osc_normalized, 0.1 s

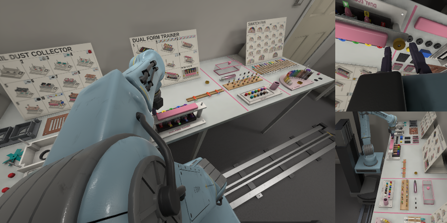R 333 84 128, 0 1 -100, -46 89 0, 36. Base. Camera 13 155 502, 61 -26 -75, -38 -92 0

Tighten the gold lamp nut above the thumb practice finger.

[0.013, 0.018, 0.001, 0.003, -0.007, 0.342, 0.00, 0.000, 0.000, 0.000]
